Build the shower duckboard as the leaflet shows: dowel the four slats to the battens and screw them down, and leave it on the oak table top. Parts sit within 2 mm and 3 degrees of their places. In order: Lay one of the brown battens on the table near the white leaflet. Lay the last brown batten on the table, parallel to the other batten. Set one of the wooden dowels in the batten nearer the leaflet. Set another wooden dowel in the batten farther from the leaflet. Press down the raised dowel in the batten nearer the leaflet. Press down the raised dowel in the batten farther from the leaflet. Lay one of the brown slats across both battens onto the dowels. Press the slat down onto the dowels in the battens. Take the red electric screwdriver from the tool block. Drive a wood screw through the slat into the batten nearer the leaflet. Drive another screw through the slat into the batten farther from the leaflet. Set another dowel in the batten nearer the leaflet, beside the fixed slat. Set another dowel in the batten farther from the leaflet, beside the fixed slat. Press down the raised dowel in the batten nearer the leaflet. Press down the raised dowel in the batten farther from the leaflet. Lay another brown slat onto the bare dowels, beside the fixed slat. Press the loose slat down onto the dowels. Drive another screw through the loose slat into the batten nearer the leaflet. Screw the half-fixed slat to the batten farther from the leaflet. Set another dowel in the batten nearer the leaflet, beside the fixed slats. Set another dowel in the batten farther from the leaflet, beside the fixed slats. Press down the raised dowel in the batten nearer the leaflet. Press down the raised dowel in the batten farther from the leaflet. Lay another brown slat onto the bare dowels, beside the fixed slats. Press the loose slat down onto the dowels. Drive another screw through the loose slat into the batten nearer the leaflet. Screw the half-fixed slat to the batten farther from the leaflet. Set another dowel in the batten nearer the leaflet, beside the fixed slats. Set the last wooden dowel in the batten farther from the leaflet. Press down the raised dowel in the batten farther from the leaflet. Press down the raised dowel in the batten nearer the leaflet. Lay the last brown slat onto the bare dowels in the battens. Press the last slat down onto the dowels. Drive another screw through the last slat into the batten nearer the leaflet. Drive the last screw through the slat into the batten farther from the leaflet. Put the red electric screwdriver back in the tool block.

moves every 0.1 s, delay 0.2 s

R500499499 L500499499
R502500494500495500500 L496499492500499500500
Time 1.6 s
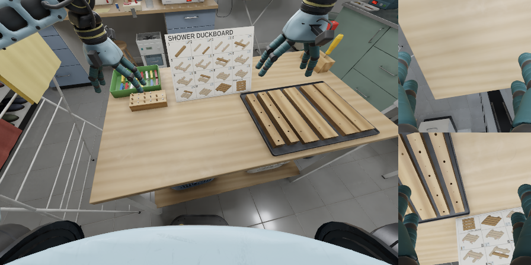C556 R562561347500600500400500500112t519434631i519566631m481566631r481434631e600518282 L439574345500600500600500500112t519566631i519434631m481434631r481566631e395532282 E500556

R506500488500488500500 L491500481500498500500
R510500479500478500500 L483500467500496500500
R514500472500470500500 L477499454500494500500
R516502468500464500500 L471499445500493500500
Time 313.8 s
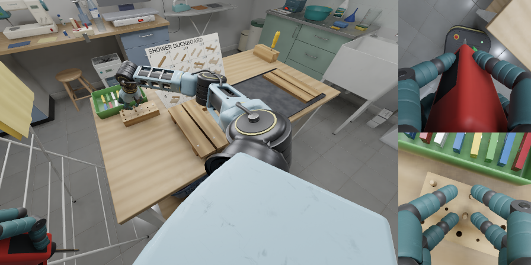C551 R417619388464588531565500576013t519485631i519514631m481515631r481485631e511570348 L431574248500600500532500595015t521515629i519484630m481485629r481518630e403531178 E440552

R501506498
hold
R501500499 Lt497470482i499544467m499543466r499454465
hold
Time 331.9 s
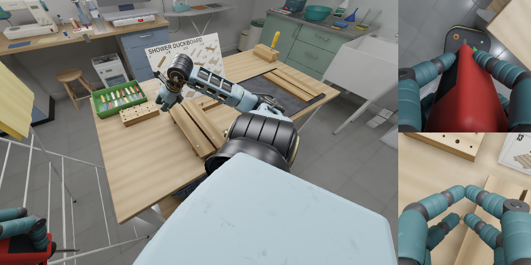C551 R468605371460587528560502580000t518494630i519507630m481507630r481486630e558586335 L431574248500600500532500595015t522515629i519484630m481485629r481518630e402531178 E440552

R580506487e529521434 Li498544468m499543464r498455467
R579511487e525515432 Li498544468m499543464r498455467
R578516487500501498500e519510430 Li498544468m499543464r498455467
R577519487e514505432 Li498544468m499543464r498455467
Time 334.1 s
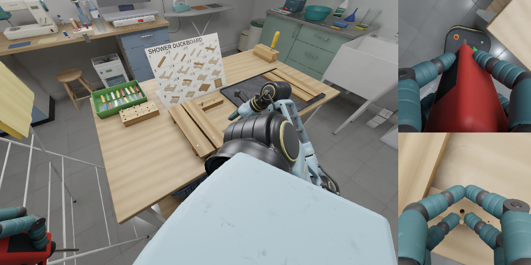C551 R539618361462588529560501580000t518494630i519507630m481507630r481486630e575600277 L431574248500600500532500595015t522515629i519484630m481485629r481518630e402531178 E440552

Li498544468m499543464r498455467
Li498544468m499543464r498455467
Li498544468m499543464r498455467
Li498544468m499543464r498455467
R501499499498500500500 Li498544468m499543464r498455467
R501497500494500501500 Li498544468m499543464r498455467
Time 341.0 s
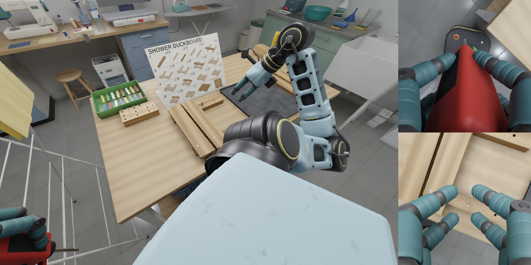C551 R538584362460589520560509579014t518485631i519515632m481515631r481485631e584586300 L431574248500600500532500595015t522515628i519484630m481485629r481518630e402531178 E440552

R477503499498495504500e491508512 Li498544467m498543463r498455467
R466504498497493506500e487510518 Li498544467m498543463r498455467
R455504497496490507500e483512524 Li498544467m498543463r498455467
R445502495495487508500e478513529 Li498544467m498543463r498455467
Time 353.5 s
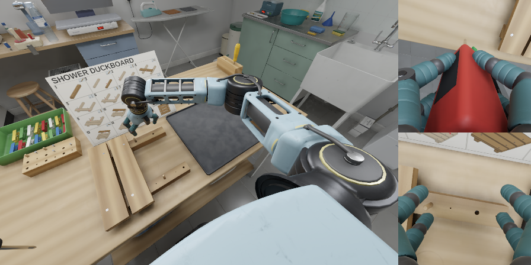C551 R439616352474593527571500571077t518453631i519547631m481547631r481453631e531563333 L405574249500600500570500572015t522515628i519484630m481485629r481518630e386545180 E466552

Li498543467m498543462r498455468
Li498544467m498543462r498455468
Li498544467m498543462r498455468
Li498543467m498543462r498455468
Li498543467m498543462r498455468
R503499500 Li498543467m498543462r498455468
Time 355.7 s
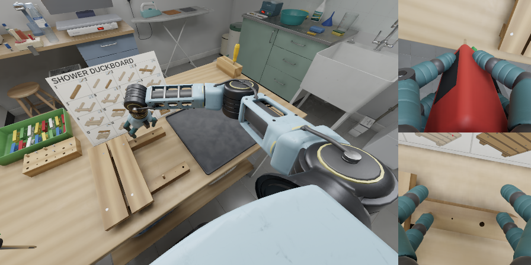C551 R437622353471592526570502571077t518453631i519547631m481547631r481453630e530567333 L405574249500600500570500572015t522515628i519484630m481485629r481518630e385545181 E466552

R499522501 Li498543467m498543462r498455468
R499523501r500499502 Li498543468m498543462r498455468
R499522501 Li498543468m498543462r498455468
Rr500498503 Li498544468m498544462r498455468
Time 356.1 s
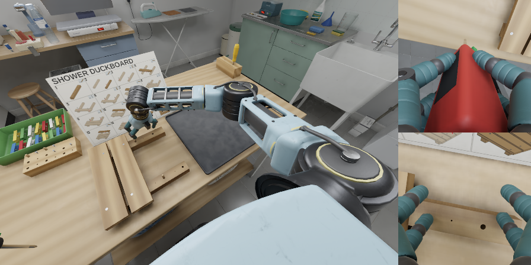C551 R436624354469592524570505571077t518453631i519547631m481547631r481454630e529568333 L405574250500600500570500572015t522515628i519484630m481485629r481518630e384545182 E466552

Li498544467m498544462r498455468
Li498544467m498543462r498455468
Rr500498504 Li498543468m498543462r498455468
R499517501 Li498543468m498543462r498455468
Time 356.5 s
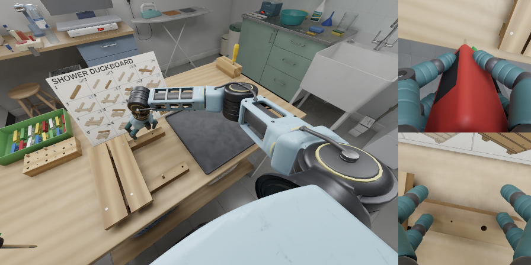C551 R436625354468592523570507571077t518453631i519547631m481547631r481453629e529569333 L405573250500600500570500572015t522515628i519484630m481485629r481518630e384545182 E466552

R499510501 Li498544468m498544462r498455468
R499502500 Li498544468m498544462r498455468
R499494500r500498503 Li498544468m498543462r498455468
R499486500 Li498543468m498543462r498455468
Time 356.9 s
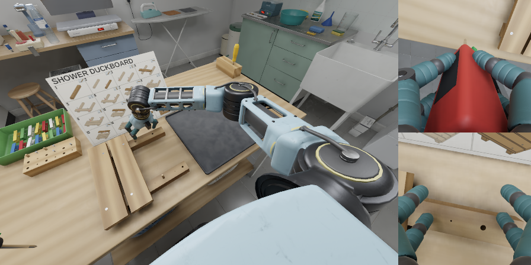C551 R437624354469592523570506571077t518453631i519547631m481547631r481453632e529568333 L405573249500600500570500572015t522515628i519484630m481485629r481518630e384545181 E466552

R501482499r500499501 Li498544468m498543462r498455468
R503481497r500501499 Li498544467m498544462r498455468
R504487498r500502498 Li498544467m498544462r498455468
Rr500501498 Li498543468m498543462r498455468
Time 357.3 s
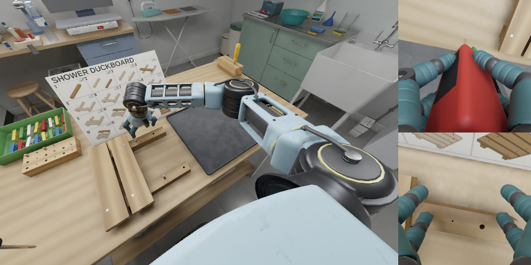C551 R438619353472592527570501571077t518453631i519547631m481547631r481452634e531565332 L405573249500600500570500572015t522515628i519484630m481485629r481518630e386545180 E466552

Li498543468m498543462r498455468
Rr500500499 Li498543468m498544462r498455468
Li498544468m498544462r498455468
R503499498 Li498544468m498544462r498455468
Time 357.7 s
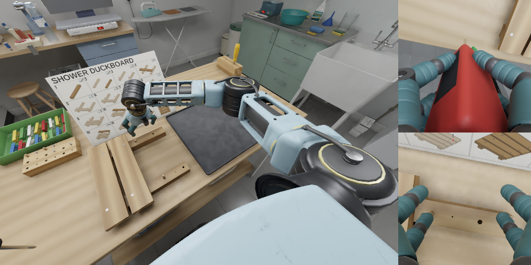C551 R438618353472592527570500571077t518453631i519547631m481547631r481453632e530565333 L405573249500600500570500572015t522515628i519484630m481485629r481518630e385545180 E466552

R510498490500497500500 Li498544468m498544462r498455468
R519497480500494500500 Li498543468m498543462r498455468
R529496467500490500500 Li498543468m498544462r498455468
R537496457500488500500 Li498544468m498544462r498455468
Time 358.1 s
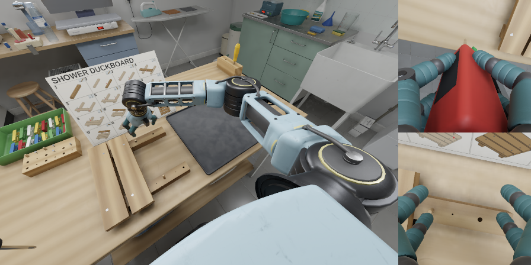C551 R440618350471592527568500573077t518453631i519547631m481547631r481453631e533564333 L405573249500600500570500572015t522515628i519484630m481485629r481518630e386545180 E466552

R542497450500486500500 Li498544468m498544462r498455468
R544499447500485499500 Li498544468m498544462r498455468
R544500448499484499500 Li498543468m498544462r498455468
R542501450499485499500e534498498 Li498543468m498544462r498455468
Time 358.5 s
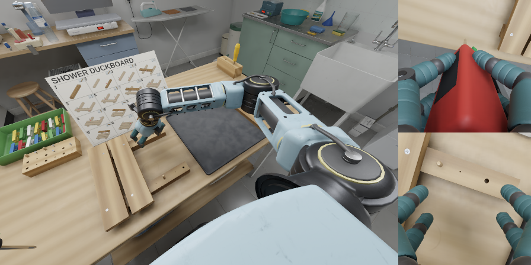C551 R453616334467591523556499583077t518453631i519547631m481547631r481453631e547565335 L405573249500600500570500572015t522515628i519484630m481485629r481518630e385545180 E466552

R538501456499487499500e531495498 Li498544468m498544462r498455468
R532501462499489499500e523497497 Li498544468m498544462r498455468
R524501471499492499500 Li498543468m498544462r498455468
R517500480499494499500 Li498543468m498544462r498455468
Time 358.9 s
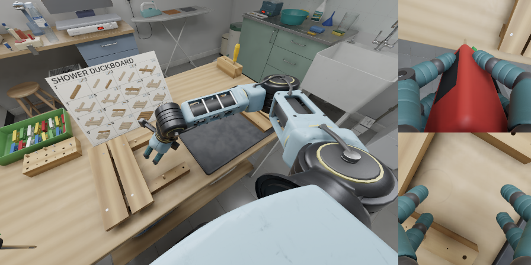C551 R465617320464591518543499590077t518453631i519547631m481547631r481453631e557564335 L405574249500600500570500572015t522515628i519484630m481485629r481518630e385545180 E466552

R510500488 Li498544468m498544462r498455468
Li498544468m498544462r498455468
Li498543468m498544462r498455468
Li498543468m498544462r498455468
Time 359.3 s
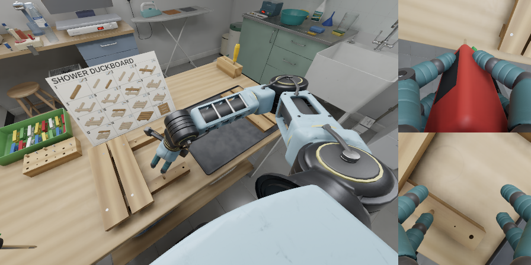C551 R471617314463592515537499593077t518453631i519547631m481547631r481453631e562564334 L405574249500600500570500572015t522515628i519484630m481485629r481518630e385545180 E466552

Li498544468m498544462r498455468
R501501500 Li498544468m498544462r498455468
R501506500 Li498543468m498544462r498455468
R500511499499499500500 Li498543468m498544462r498455468
R500513499 Li498544468m498544462r498455468
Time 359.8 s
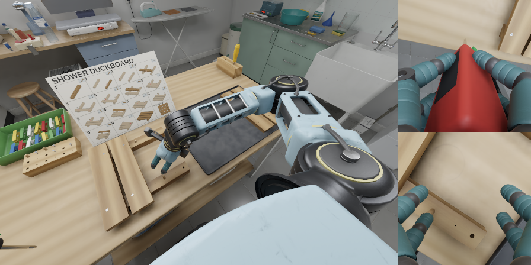C551 R471618313464592515537499593077t518453631i519547631m481547631r481453631e562564334 L405574249500600500570500572015t522515628i519484630m481485629r481518630e385545180 E466552

R500513499 Li498544468m498544462r498455468
R500512500 Li498543468m498544462r498455468
R500514500 Li498543468m498544462r498455468
R500515500 Li498544468m498544462r498455468
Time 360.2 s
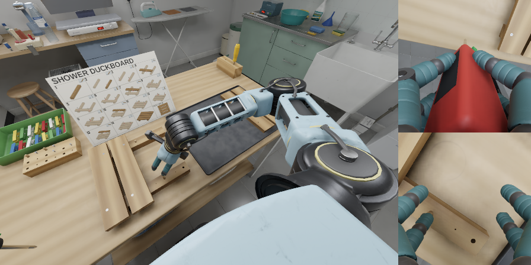C551 R470621313463592513536501593077t518453631i519547631m481547631r481453631e561566334 L405574249500600500570500572015t522515628i519484630m481485629r481518630e385545180 E466552

R500517500 Li498544468m498544462r498455469
R500519500 Li498543468m498544462r498455469
R500520500 Li498543468m498544462r498455468
R500518500r500499502 Li498543468m498543462r498455468
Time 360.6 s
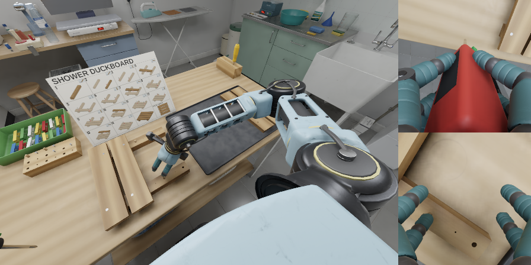C551 R469624314463592511536503593077t518453631i519547631m481547631r481454629e561567334 L405574249500600500570500572015t522515628i519484630m481485629r481518631e385545181 E466552

Rr500499503 Li498543468m498544462r498455468
Li498543468m498544462r498455468
Rr500498504 Li498543468m498544462r498455468
Li498543468m498544462r498455468
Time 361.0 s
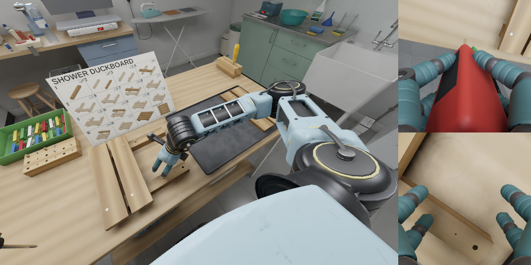C551 R469625314462592509536506593077t518453631i519547631m481547631r481454629e562568334 L405574249500600500570500572015t522515628i519484630m481485629r481518630e384545181 E466552

R500512500r500499504 Li498543468m498544462r498455468
R500506500 Li498543468m498544462r498455468
R500499500r500499504 Li498543468m498544462r498455468
R500491499r500499503 Li498543468m498544462r498455468
R500485499 Li498543468m498544462r498455468
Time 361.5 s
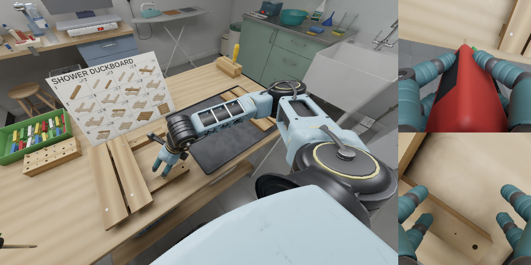C551 R469624314463592509535505593077t518453631i519547631m481547631r481453631e562567334 L405574249500600500570500572015t522515628i519484630m481485629r481518630e384545181 E466552

R500482498 Li498543468m498544462r498455468
R502484498r500501498 Li498543468m498544462r498455468
R502491499 Li498543468m498544462r498455468
Rr500501498 Li498543468m498544462r498455468
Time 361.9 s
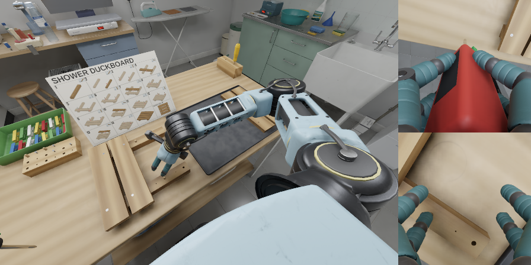C551 R470620313464592513536501593077t518453631i519547631m481547631r481452634e561565334 L405574249500600500570500572015t522515628i519484630m481485629r481518630e385545180 E466552

R501499500 Li498543468m498544462r498455468
Li498543468m498544462r498455468
Li498543468m498544462r498455468
R503500501500501500500 Li498543468m498544462r498455468
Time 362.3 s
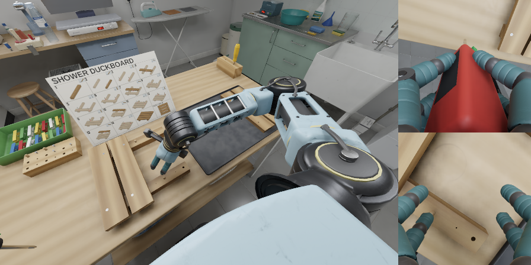C551 R470618313464592514536500593077t518453631i519547631m481547631r481453632e561565334 L405574249500600500570500572015t522515628i519484630m481485629r481518630e385545180 E466552

R512499509499502499500 Li498543468m498544462r498455468
R524498520498504498500 Li498543468m498544462r498455468
R538497533497507497500 Li498543468m498544462r498455468
R548496542497509496500 Li498543468m498544462r498455468
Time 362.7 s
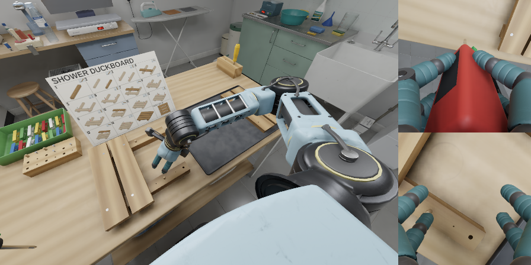C551 R473618316465593514538501593077t518453631i519547631m481547631r481453631e565564333 L405574249500600500570500572015t522515628i519484630m481485629r481518630e385545180 E466552

R554496547496510495500 Li498543468m498544462r498455468
R556496549496510494500 Li498543468m498544462r498455468
R556497549496510494500 Li498543468m498544462r498455468
R556498549496511494500 Li498543468m498544462r498455468
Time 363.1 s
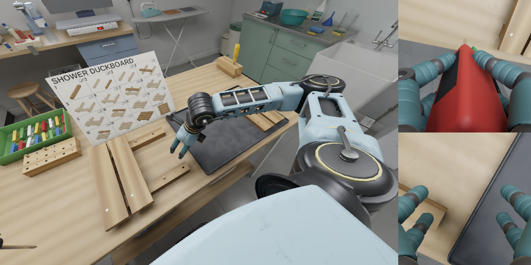C551 R488617330470595513547503588077t518453631i519547631m481547631r481453631e578561329 L405574249500600500570500572015t522515628i519484630m481485629r481518630e385545180 E466552

R556499549496511494500 Li498543468m498544462r498455468
R557499549496511494500 Li498543468m498544462r498455468
R557499550496510494500 Li498543468m498544462r498455468
R557499550496510494500 Li498543468m498544462r498455468
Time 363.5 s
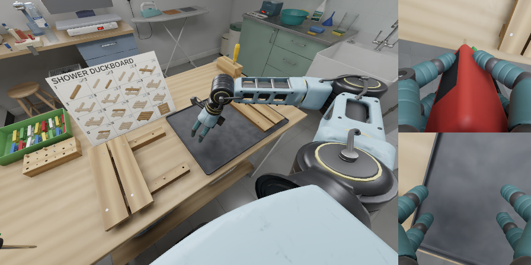C551 R510616350479597511559504580077t518453631i519547631m481547631r481453631e594556319 L405574249500600500570500572015t522515628i519484630m481485629r481518630e385545180 E466552

R556500550496510494500 Li498543468m498544462r498455468
R556500549496511494500 Li498543468m498544462r498455468
R556500549496511493500 Li498543468m498544462r498455468
R556499549497510493500 Li498543468m498544462r498455468
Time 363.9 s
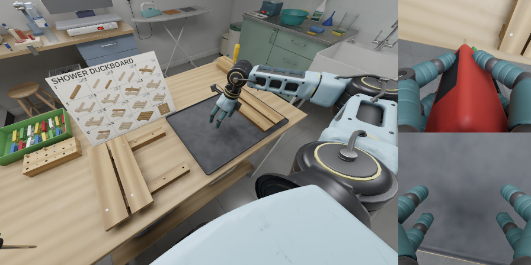C551 R527616365486599507568504574077t518453631i519547631m481547631r481453631e596554316 L405574249500600500570500572015t522515628i519484630m481485629r481518630e385545180 E466552

R555499549497510494500 Li498543468m498544462r498455468
R553500547497510494500e485501515 Li498543468m498544462r498455468
R548500541497509494500 Li498543468m498544462r498455468
R540499535498508495500 Li498543468m498544462r498455468
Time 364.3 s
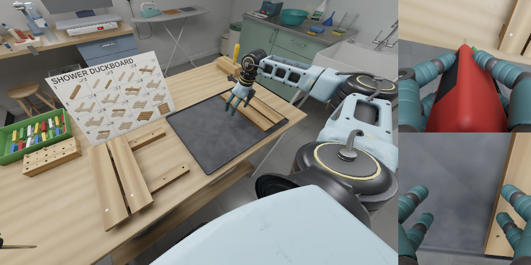C551 R547616383493600503577503564077t518453631i519547631m481547631r481453631e595555318 L405574249500600500570500572015t522515628i519484630m481485629r481518630e385545180 E466552

R530499526499506496500 Li498543468m498544462r498455468
R520499518500504497500 Li498543468m498544462r498455468
R511499510 Li498543468m498544462r498455468
Li498543468m498544462r498455468
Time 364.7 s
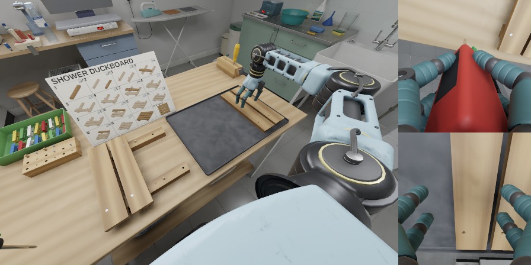C551 R561617395498600500582502557077t518453631i519547631m481547631r481453631e589555322 L405574249500600500570500572015t522515628i519484630m481485629r481518630e385545180 E466552

Li498543468m498544462r498455468
Li498543468m498544462r498455468
R500499499500500499500 Li498543468m498544462r498455468
Li498543468m498544462r498455468
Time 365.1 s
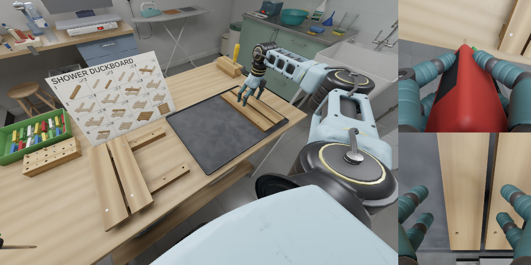C551 R563617397499600500583501556077t518453631i519547631m481547631r481453631e587556324 L405574249500600500570500572015t522515628i519484630m481485629r481518630e385545180 E466552

Lt497470482i498543468m498544462r498455468
R499501498 Li498543468m498544462r498455468
R498511498 Li498543468m498544462r498455468
R497521497 Li498543468m498544462r498455468
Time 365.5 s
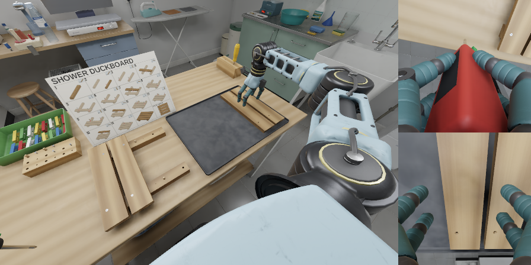C551 R563617397500600500583500556077t518453631i519547631m481547631r481453631e587556324 L405574249500600500570500572015t522515629i519484630m481485629r481518630e385545180 E466552

R496526497 Li498543468m498544462r498455468
R496524497 Li498543468m498544462r498455468
R498520498 Li498543468m498544462r498455468
R499516498 Li498543468m498544462r498455468
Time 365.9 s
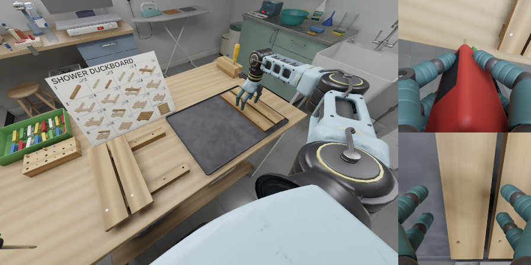C551 R561625396500600500583500556077t518453631i519547631m481547631r481453631e586558324 L405574249500600500570500572015t522515629i519484630m481485629r481518630e385545180 E466552

R500514498 Li498543468m498544462r498455468
R500512498 Li498543468m498544462r498455468
R498509497 Li498543468m498544462r498455468
R495505496 Li498543468m498544462r498455468
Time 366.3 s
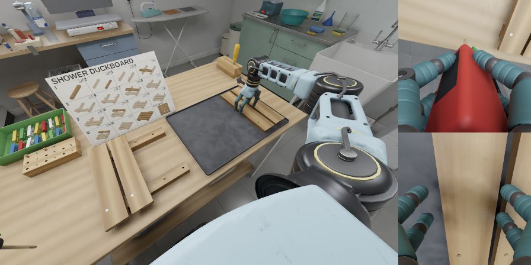C551 R561630396500600500583500556077t518453631i519547631m481547631r481453631e585559325 L405574249500600500570500572015t522515629i519484630m481485629r481518630e385545180 E466552

R493502495 Li498543468m498544462r498455468
R493501494500500500500 Li498543468m498544462r498455468
R495503496m500497500 Li498543468m498544462r498455468
R498504497i500495501m500495500 Li498543468m498544462r498455468
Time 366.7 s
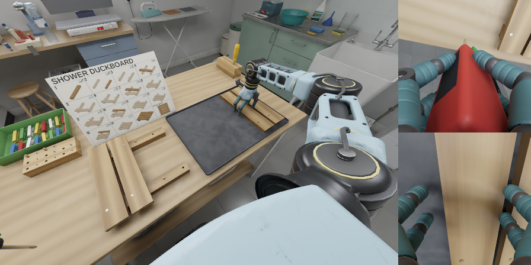C551 R559632395500600500583500556081t518453631i519551630m481551631r481453631e585560325 L405574249500600500570500572015t522515629i519484630m481485629r481518630e385545180 E466552

Ri500494501m500493500 Li498543468m498544462r498455468
Ri500493501 Li498543468m498544462r498455468
Ri500492501m500491501 Li498543468m498544462r498455468
Ri500491501m500491501 Li498543468m498544462r498455468
Ri500491502m500490502 Li498543468m498544462r498455468
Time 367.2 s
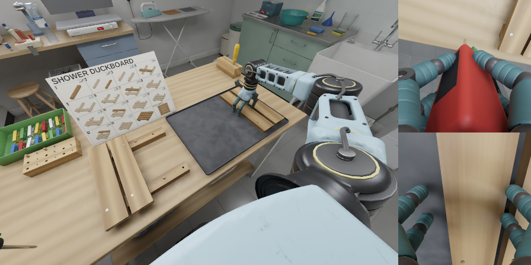C551 R559632395501600501583499556082t518453631i519551630m481551630r481453631e585560325 L405574249500600500570500572015t522515629i519484630m481485629r481518630e385545180 E466552

R499503498t500506500i500495501m500494501r500504499 Li498543468m498544462r498455468
Ri500497501m500496501r500504500 Li498543468m498544462r498455468
Rt500506500i500498501m500497501r500504500 Li498543468m498544462r498455468
Rt500505500m500497501r500505500 Li498543468m498544462r498455468
Rt500505500i500498501m500497501r500505500 Li498543468m498544462r498455468
Rt500505500i500498501m500497501r500505500 Li498543468m498544462r498455468
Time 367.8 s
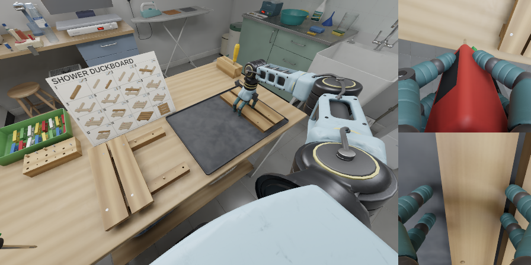C551 R559632395501600501583498556077t518460631i519552631m481552630r481457631e585560325 L405574249500600500570500572015t522515629i519484630m481485629r481518630e385545180 E466552

Rt500505500i500498500m500497501r500505500 Li498543468m498544462r498455468
Rt500505500i500499500m500498501r500505500 Li498543468m498544462r498455468
Rt500505500r500505500 Li498543468m498544462r498455468
Rt500505500m500499500r500505500 Li498543468m498544462r498455468
